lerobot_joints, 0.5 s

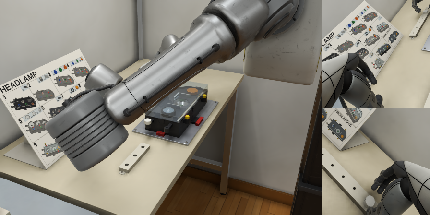R joints 20 50 -45 96 29 -45 37, 624 -330 51, 0 0 -100, 97 23 0, 39, tips 14 23 134, 25 78 136, 7 78 135, -11 44 72. L joints 37 60 -72 124 20 -53 59, 534 180 143, 0 0 -100, -88 48 0, 13, tips 16 -30 122, 18 -72 123, 7 -47 80, -11 -44 71. Torso joints 890. Base. Camera -32 906 694, 38 -80 -47, -90 -43 -1
{"right_j1.pos": 20.4, "right_j2.pos": 49.9, "right_j3.pos": -45.0, "right_j4.pos": 96.5, "right_j5.pos": 28.9, "right_j6.pos": -45.5, "right_j7.pos": 36.7, "right_grip.pos": 37, "right_thumb_x.pos": 14.0, "right_thumb_y.pos": 23.2, "right_thumb_z.pos": 134.4, "right_index_x.pos": 25.3, "right_index_y.pos": 78.1, "right_index_z.pos": 135.8, "right_middle_x.pos": 6.9, "right_middle_y.pos": 78.4, "right_middle_z.pos": 135.2, "right_ring_x.pos": -11.1, "right_ring_y.pos": 43.8, "right_ring_z.pos": 71.8, "left_j1.pos": 36.7, "left_j2.pos": 59.9, "left_j3.pos": -71.5, "left_j4.pos": 124.1, "left_j5.pos": 20.5, "left_j6.pos": -53.2, "left_j7.pos": 58.6, "left_grip.pos": 13, "left_thumb_x.pos": 16.3, "left_thumb_y.pos": -29.9, "left_thumb_z.pos": 122.1, "left_index_x.pos": 17.7, "left_index_y.pos": -71.8, "left_index_z.pos": 123.2, "left_middle_x.pos": 6.9, "left_middle_y.pos": -46.8, "left_middle_z.pos": 80.0, "left_ring_x.pos": -10.9, "left_ring_y.pos": -43.8, "left_ring_z.pos": 71.0, "t1.pos": 890.3, "forward.pos": 0.0, "left.pos": 0.0, "turn_left.pos": 0.0}

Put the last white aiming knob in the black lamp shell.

{"right_j1.pos": 19.8, "right_j2.pos": 48.3, "right_j3.pos": -45.3, "right_j4.pos": 93.9, "right_j5.pos": 27.6, "right_j6.pos": -43.6, "right_j7.pos": 36.3, "right_grip.pos": 17, "right_thumb_x.pos": 15.5, "right_thumb_y.pos": 31.2, "right_thumb_z.pos": 134.6, "right_index_x.pos": 25.4, "right_index_y.pos": 65.1, "right_index_z.pos": 135.9, "right_middle_x.pos": 6.9, "right_middle_y.pos": 65.6, "right_middle_z.pos": 135.3, "right_ring_x.pos": -11.1, "right_ring_y.pos": 43.8, "right_ring_z.pos": 71.9, "left_j1.pos": 36.7, "left_j2.pos": 59.9, "left_j3.pos": -71.5, "left_j4.pos": 124.1, "left_j5.pos": 20.5, "left_j6.pos": -53.2, "left_j7.pos": 58.5, "left_grip.pos": 13, "left_thumb_x.pos": 15.9, "left_thumb_y.pos": -30.2, "left_thumb_z.pos": 122.1, "left_index_x.pos": 17.8, "left_index_y.pos": -72.1, "left_index_z.pos": 123.2, "left_middle_x.pos": 6.6, "left_middle_y.pos": -47.0, "left_middle_z.pos": 79.4, "left_ring_x.pos": -10.8, "left_ring_y.pos": -43.8, "left_ring_z.pos": 71.1, "t1.pos": 890.3, "forward.pos": -0.1, "left.pos": 0.0, "turn_left.pos": 0.0}
